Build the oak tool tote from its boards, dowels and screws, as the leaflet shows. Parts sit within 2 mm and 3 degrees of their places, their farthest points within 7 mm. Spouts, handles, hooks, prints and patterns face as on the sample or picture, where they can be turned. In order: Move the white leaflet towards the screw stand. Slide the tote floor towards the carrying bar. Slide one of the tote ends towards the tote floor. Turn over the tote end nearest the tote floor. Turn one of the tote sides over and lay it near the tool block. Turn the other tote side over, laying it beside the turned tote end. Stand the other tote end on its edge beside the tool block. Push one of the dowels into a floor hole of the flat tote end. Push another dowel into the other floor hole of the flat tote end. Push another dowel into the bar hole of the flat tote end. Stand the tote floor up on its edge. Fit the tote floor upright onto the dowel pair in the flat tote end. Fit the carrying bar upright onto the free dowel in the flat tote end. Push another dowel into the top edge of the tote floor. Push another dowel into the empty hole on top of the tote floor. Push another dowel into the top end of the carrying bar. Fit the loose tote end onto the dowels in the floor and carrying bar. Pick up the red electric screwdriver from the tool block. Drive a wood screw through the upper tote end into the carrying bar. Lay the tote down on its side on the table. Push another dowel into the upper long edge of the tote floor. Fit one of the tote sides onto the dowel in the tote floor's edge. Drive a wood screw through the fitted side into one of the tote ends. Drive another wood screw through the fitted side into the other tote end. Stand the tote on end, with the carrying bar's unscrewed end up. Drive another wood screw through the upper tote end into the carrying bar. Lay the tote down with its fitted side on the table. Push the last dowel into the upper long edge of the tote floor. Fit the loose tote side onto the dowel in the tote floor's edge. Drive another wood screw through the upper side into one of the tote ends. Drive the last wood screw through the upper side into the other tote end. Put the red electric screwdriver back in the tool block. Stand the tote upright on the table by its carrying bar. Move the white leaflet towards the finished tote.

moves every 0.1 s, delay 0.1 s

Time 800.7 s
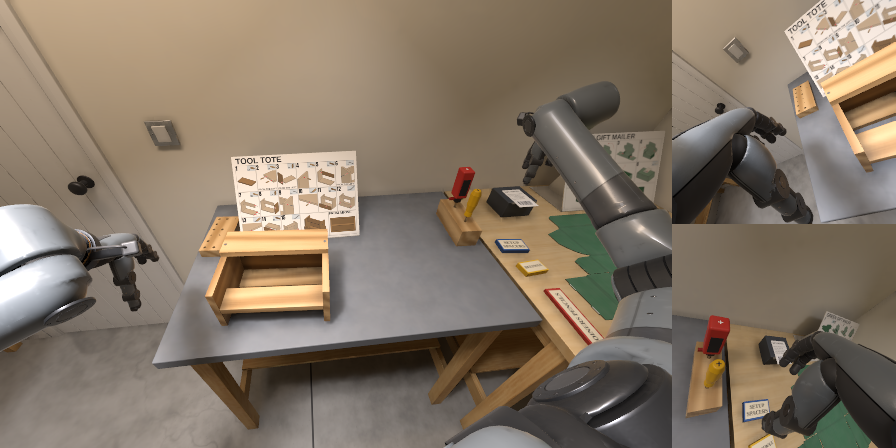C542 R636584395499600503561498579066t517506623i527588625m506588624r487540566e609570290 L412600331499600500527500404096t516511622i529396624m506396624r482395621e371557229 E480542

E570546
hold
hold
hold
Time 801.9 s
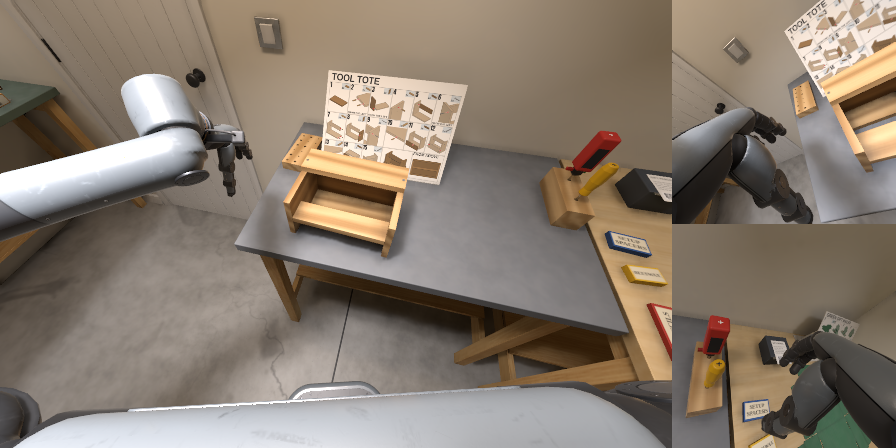C553 R680580348500600503582498557070t516504624i528591625m506589625r487540568e622566257 L446596354499600500498500400096t516511622i529396624m506396624r482395621e377553269 E497553

Rt501487498m500514499r495563546
Ri501507498r495563524
Rr496540502
Rr499514498
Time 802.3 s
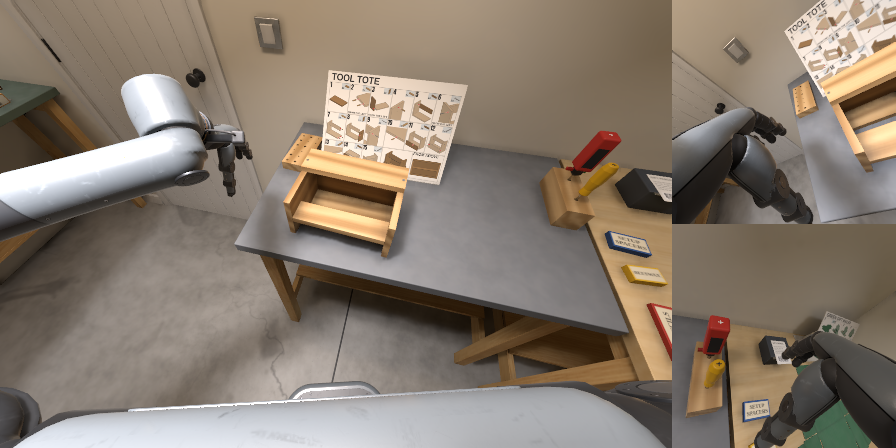C553 R680580348500600503582498557096t517488622i529605624m506606624r483593624e622566257 L446596354499600500498500400096t516511622i529396624m506396624r482395621e377553269 E497553

hold
R499500501
R494501505499497500500
R484503511498494500500
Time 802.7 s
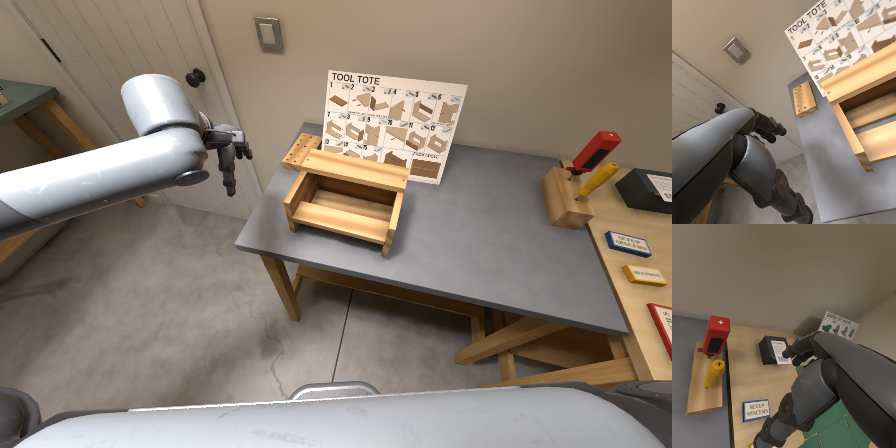C553 R679580349500600503582498557096t517487622i529606623m506606624r482607621e622566257 L446596354499600500498500400096t516511622i529396624m506396624r482395621e377553269 E497553

R473505519497490499500
R461506527496485499500
R449506533495480498500
R437505537494476497500e491506522
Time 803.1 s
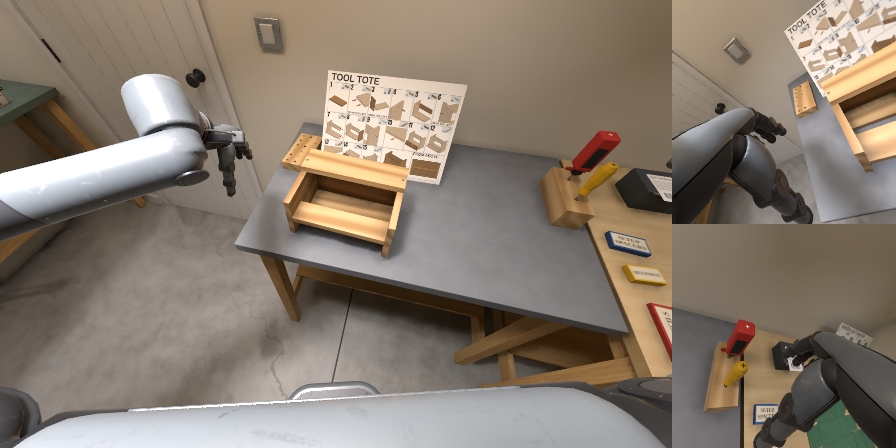C553 R669582356501600499573500569096t517487622i529606623m506606624r482607621e621567260 L446596354499600500498500400096t516511622i529396624m506396624r482395621e377553269 E497553

R424503539493472496500e488507527
R412500540493468494500e486505530
R400497539493464492500e484500533
R391492534493461490500e481496536
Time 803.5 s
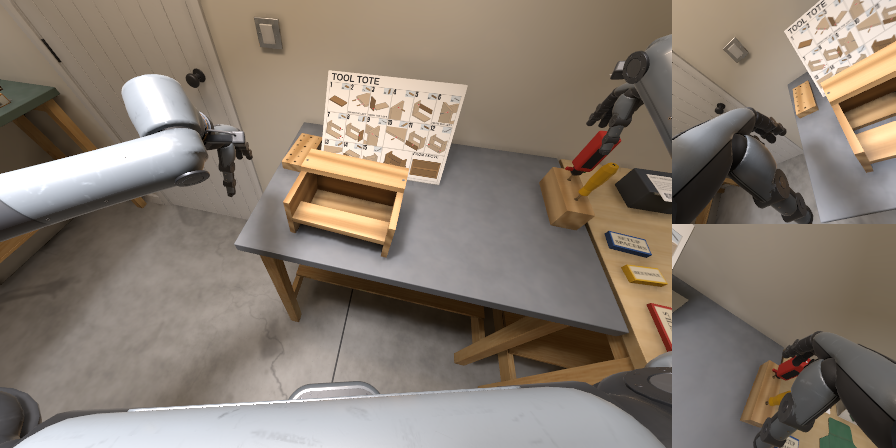C553 R637583372511599491539504592096t517487622i529606623m506607624r482607621e616569271 L446596354499600500498500400096t516511622i529396624m506396624r482395621e377553269 E497553

R383488525493458487500e479493536
R377484516494455485500e476489537
R376482504495454482500e473485537
R377481492496452479500e470482536
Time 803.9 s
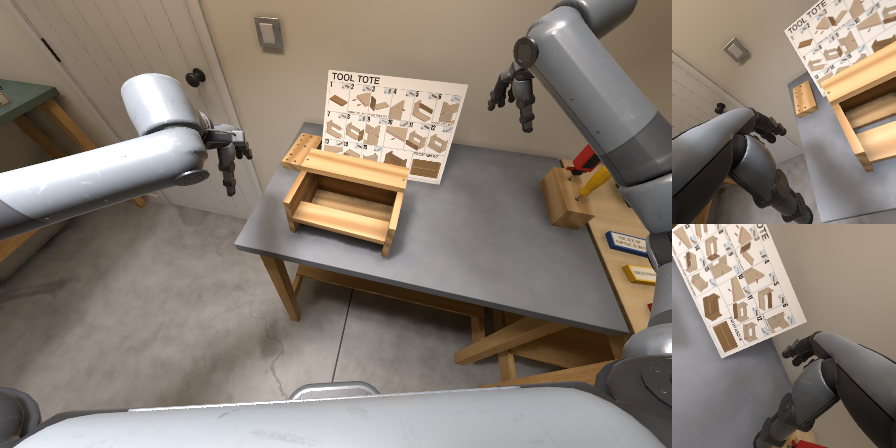C553 R590578384535594494481513597096t517487622i529606623m506607624r482607621e608566287 L446596354499600500498500400096t516511622i529396624m506396624r482395621e377553269 E497553

R382482480497452476500e469478533
R390485470498453473500e468472530
R402488461499455470500e466469527
R416492455500457469500e467467522 Le500499500
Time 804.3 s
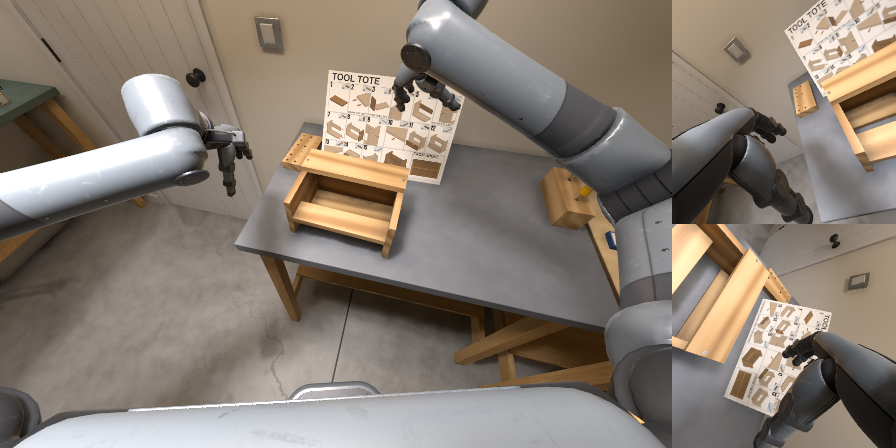C553 R540570378561575525431535563096t517487622i529606623m506607624r482607621e594557301 L446596354499600500498500400096t516511622i529396624m506396624r482395621e377553269 E497553

R430497452500459468500e469465517
R444501452500462466500e469464513
R457504455501466466500e469464509
R469505459501471468500e471467506
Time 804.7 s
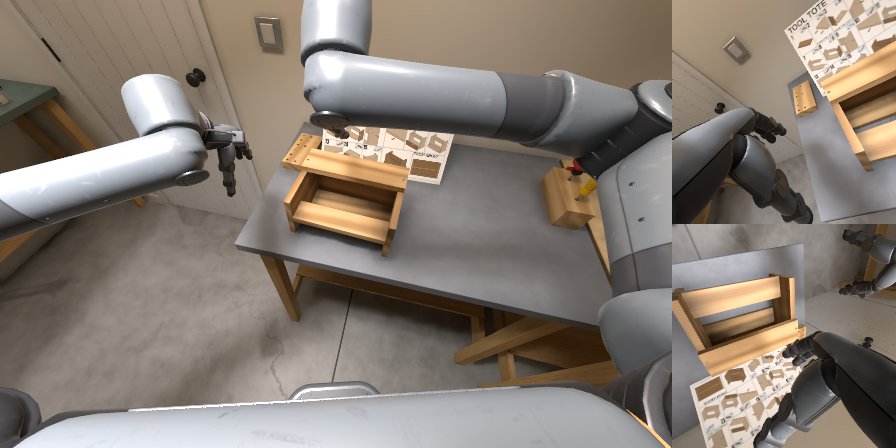C553 R509567360563543565432571519096t517487622i529606623m506607624r482607621e580541309 L446595354499600500498500400096t516511622i529396624m506396624r482395621e377553269 E497553

R480507464501475469500e474470503
R488507469501479471500e477472500
R494507475501483474500e480475498
R498505481501486478500e484479497
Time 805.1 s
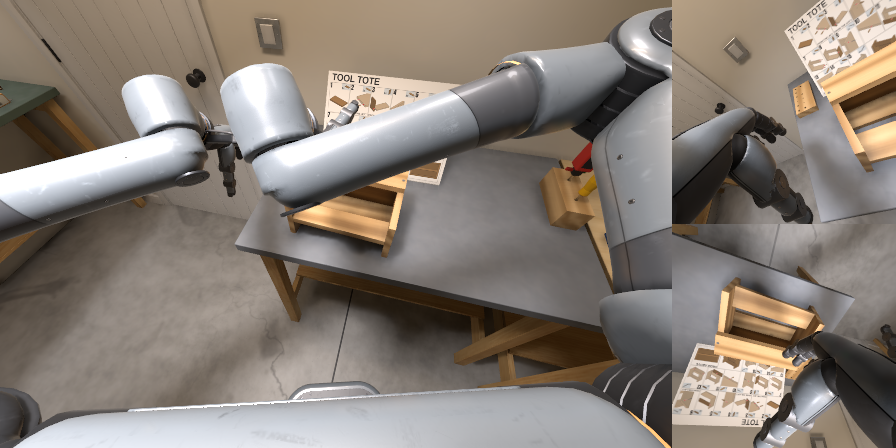C553 R499569345547514587469595501096t517487622i529606623m506607624r482607621e569528311 L446596354499600500498500400096t516511622i529396624m506396624r482395621e377553269 E497553

R500504485501489483500e488483497
R501503489501493487500e491488498
R502502494501496492500e493492498
R501501497500498496500
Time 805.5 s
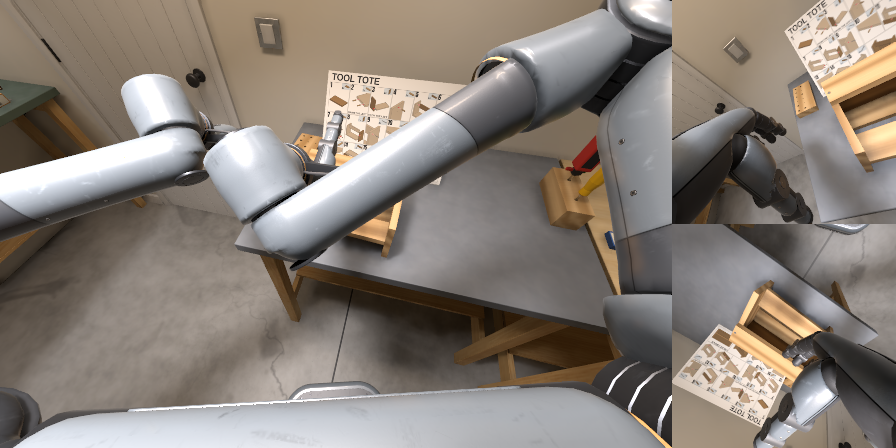C553 R498571338533501594496600500096t517487622i529606623m506607624r482607621e562521310 L446596354499600500498500400096t516511622i529396624m506396624r482395621e377553269 E497553

hold
hold
hold
R500513500t500505502i499490502m500494501r500495500e495496499
